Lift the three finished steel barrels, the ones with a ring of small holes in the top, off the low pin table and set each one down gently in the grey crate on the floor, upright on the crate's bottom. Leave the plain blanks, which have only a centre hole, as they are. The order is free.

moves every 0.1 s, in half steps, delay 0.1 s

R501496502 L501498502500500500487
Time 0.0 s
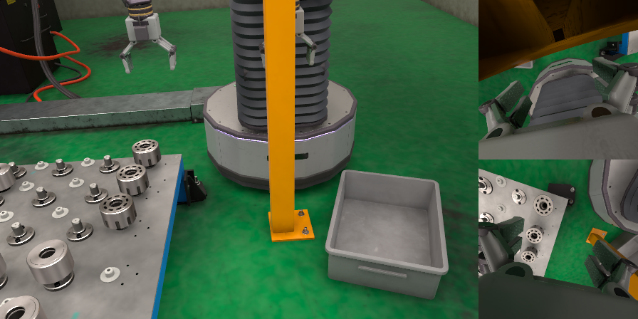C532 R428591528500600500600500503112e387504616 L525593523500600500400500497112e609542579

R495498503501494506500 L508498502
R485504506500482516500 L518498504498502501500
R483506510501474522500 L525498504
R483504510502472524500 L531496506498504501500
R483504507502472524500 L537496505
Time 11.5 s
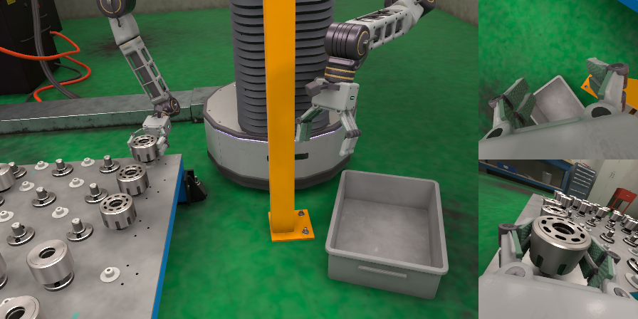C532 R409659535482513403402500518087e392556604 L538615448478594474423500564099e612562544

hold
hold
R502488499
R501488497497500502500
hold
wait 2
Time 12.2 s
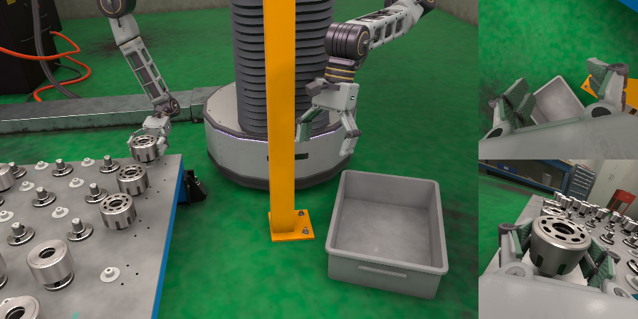C532 R409659534482513402402499518087e392556604 L538615448478594474423500564099e612562544

R501474502
R503456501
R505432493498496501500
R515418482497492499500
R529416461496488500500
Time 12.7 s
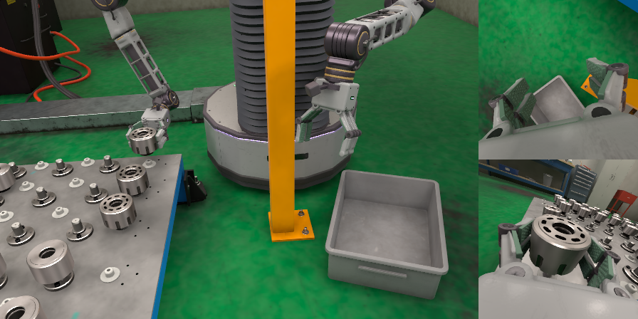C532 R410650533483513402401499517087e388550603 L538615448478594474423500564099e612562544

R545420441496484500500
R557434425496482500500
R565450418497480502500
R571464417498476501500
R573470414497474499500
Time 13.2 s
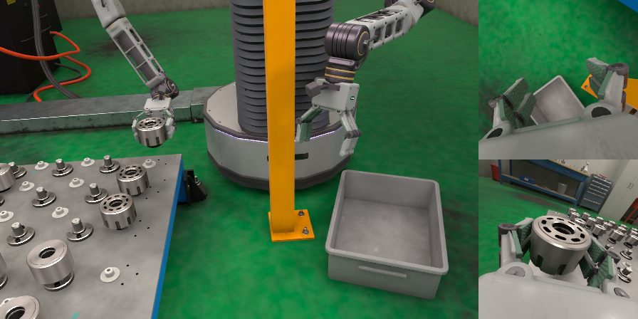C532 R424635515500513401400499500087e382540599 L538616448478594474423500564099e612562544

R574476415497474499500
R577480416497474499500
R578484418497472499500
R579488420497472499500e521528456
R581488419498472501500
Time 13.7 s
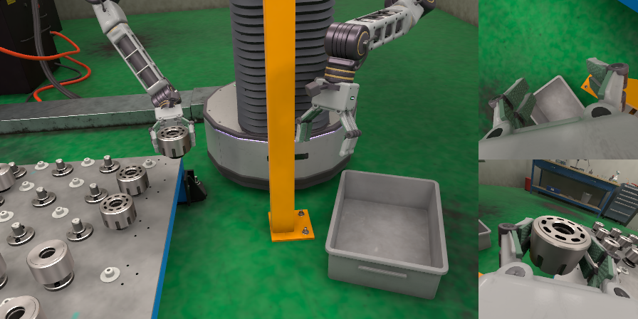C532 R445632492525512404403500475087e385545591 L538615448478594474423500564099e612562544

R584488421498472501500
R585490426499470498500
R586492427499470498500
R588492428497472499500
R592492431497472499500
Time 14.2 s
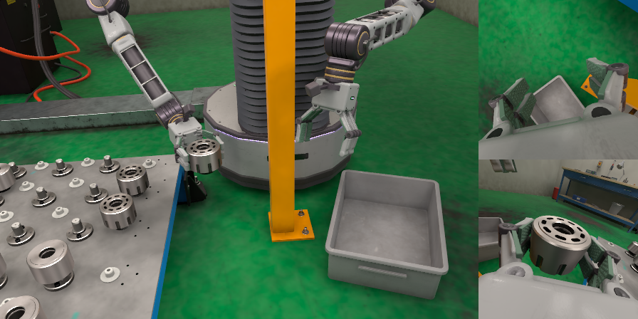C532 R467633472551513415414500449087e393552577 L538615448478594474423500564099e612562544

R597492435500472500500
R598490437500472500500
R601490444497472499500
R604490449497474499500
R609490458499476498500
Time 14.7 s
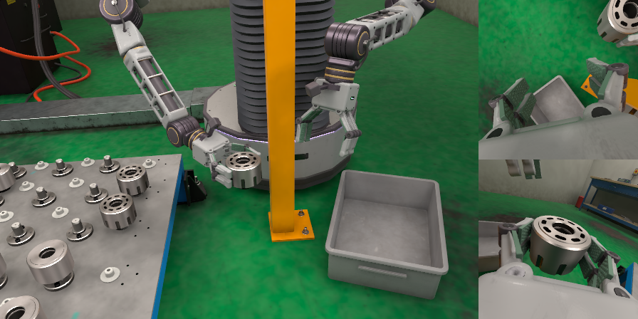C532 R493635456572513432431499428087e408556556 L538616448478594474423500564099e612562544

R613488465499478498500
R612490475499480498500
R611488482499482498500
R604486490498484501500
R595484498497488499500
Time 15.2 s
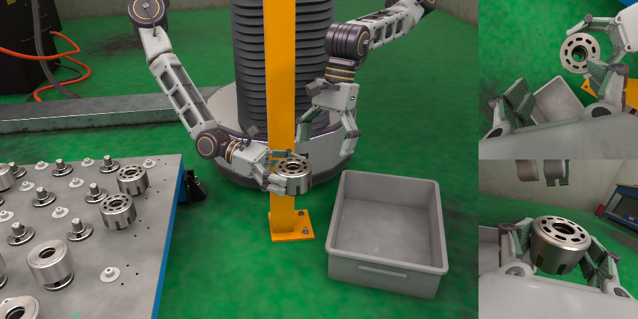C532 R523636449584513448447499415087e431558540 L538616448478594474423500564099e612562544

R569488501499492498500
R547488502499494498500
R522486499
hold
hold
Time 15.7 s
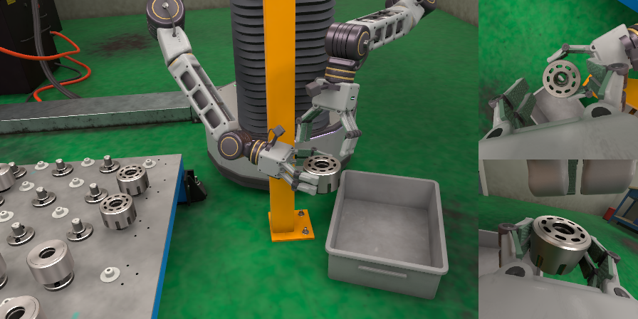C532 R537635449587513453453499412087e443558535 L538616448478594474423500564099e612562544

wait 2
R501490502501500497500
L497504499
L493520495500502500500
L489534492500504500500
L490540494499504498500
